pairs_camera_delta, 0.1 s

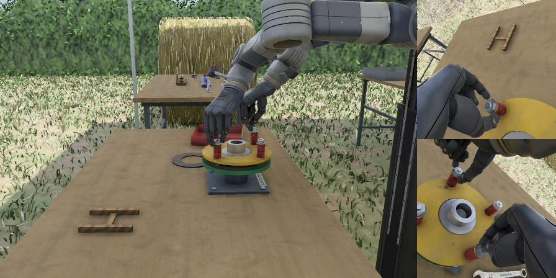R 132 -36 1084, 0 96 28, -100 2 -6, 0, tips 9 54 116, 18 52 124, 6 46 63, -10 43 56, -22 42 51. L 24 2 970, 1 96 28, 64 -22 74, 15, tips 15 -26 124, 15 -68 125, 6 -43 74, -10 -40 66, -21 -39 60. Base. Camera 424, -1 -96 -28

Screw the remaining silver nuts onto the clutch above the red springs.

R: position x=+7 y=+1 z=+1 rotation rx=+0.4 ry=-0.4 rz=-0.6 thumb thumb_x=+9 thumb_y=+12 thumb_z=-6 index index_x=+5 index_y=-27 index_z=-15 middle middle_x=+0 middle_y=-1 middle_z=+0 ring ring_x=+0 ring_y=-1 ring_z=+0 little little_x=+0 little_y=+0 little_z=+0 | L: position x=+1 y=+0 z=+0 rotation rx=+0.0 ry=+2.4 rz=+0.6 grip=-1 thumb thumb_x=+1 thumb_y=-1 thumb_z=+0 index index_x=+0 index_y=+1 index_z=+0 middle middle_x=+0 middle_y=+0 middle_z=+0 ring ring_x=+0 ring_y=+0 ring_z=+0 little little_x=+1 little_y=+0 little_z=+0 | base forward=+0 left=+0 turn_left=+0.0
